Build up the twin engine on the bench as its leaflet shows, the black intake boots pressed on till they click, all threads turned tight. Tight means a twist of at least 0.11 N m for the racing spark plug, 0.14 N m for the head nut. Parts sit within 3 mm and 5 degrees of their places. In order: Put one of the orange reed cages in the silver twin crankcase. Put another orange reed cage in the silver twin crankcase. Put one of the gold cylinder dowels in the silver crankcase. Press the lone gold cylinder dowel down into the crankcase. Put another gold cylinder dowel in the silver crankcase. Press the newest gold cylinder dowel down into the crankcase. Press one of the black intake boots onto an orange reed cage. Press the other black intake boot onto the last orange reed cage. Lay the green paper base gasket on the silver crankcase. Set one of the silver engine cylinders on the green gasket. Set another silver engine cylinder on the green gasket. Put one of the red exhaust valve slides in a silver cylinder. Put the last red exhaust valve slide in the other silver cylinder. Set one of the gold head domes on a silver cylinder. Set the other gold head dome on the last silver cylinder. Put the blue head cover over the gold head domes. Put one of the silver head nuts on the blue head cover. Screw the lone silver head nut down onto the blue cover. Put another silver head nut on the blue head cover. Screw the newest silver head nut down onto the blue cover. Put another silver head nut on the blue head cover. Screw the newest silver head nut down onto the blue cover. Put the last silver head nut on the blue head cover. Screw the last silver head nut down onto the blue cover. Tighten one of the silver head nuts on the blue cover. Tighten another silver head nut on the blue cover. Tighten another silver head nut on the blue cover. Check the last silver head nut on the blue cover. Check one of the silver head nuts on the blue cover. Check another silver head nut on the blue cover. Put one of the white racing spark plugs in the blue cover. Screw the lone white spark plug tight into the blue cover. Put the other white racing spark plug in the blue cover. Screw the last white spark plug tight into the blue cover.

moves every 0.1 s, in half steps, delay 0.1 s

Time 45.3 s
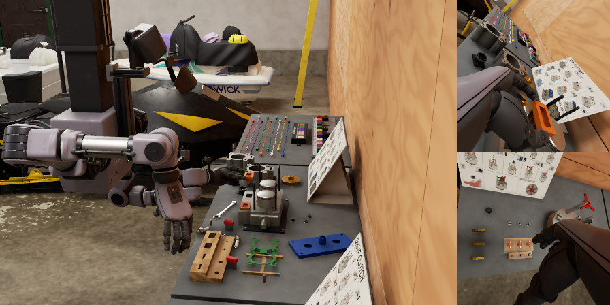C519 R458651537465589530561546435096t515488623i526605624m505606625r484606622l460602603e379591532 L508701746598516486488488401031t515486624i523424626m505455562r488457555l472460551e383713739

R500540500e500540500 L500538500e500540500
R500536500e500538502 L500536500e502542500
R500528500e500532504 L500528500e504542500
R500520500e500524504 L500520500e504530500
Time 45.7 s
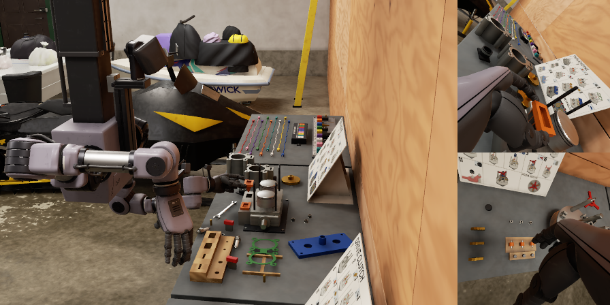C519 R458659537465589530561546435096t515488623i526605624m505606625r484606622l460602603e379602533 L508709746598516486488488401031t514486624i523424626m505455562r488457555l472460551e383724739

R500514500e500514502 L500512500e502516500
L500506500
hold
hold
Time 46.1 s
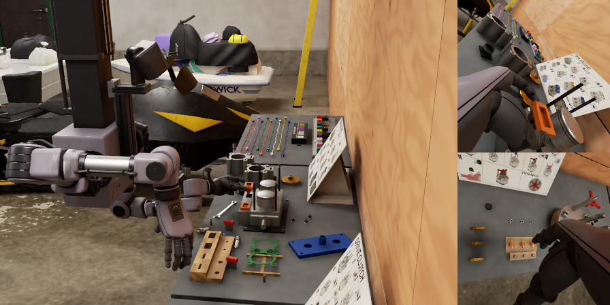C519 R458661537465589529561546435096t515488623i526605624m505606625r484606622l460602603e379603533 L508711746598516486488488401031t514486624i523424626m505455562r488457555l472460551e384726739

L500504500500500502500
hold
L502502498
hold
hold
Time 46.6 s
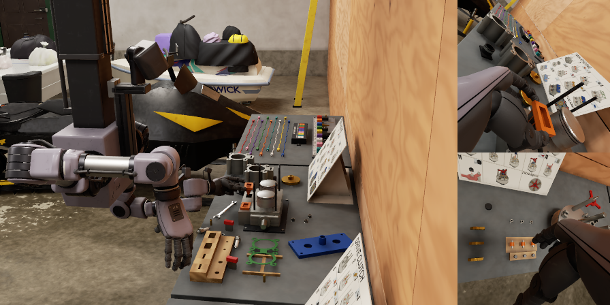C519 R458661537465589529561546435096t515488623i526605624m505606625r484606622l460602603e379603533 L508711746598517486488488401031t514486624i523424626m505455562r488457555l472460551e384726738

hold
L500504502492502501500
L500506504484504501500
L498508504480504500500
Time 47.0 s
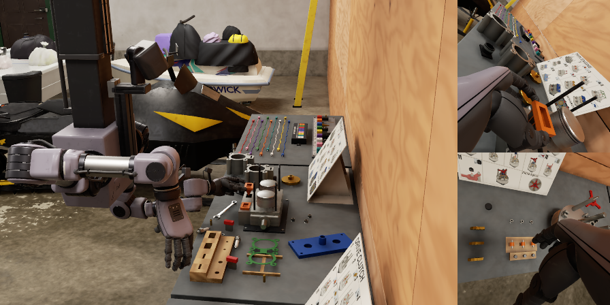C519 R458661537465589529561546435096t515488623i526605624m505606625r484606622l460602603e379603533 L509712746597517484487484402031t514486624i523424626m505455562r488457555l472460551e384726740

L498510504482504499500
L500512502488502501500
L500510502
L500506502
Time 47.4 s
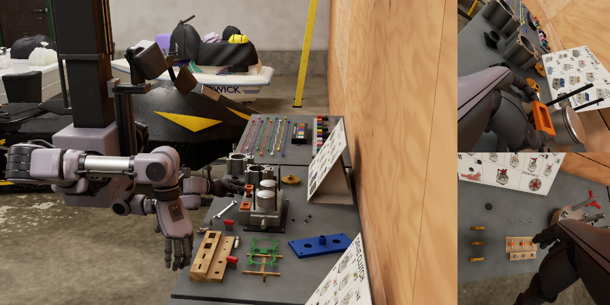C519 R458661537465589530561546435096t515488623i526605624m505606625r484606622l460602603e379603533 L508713746597515481485474405031t514486624i523424626m505455562r488457555l472460551e383725742

L500504504
L500502506
L502500506
L500502502508500497500t506470493
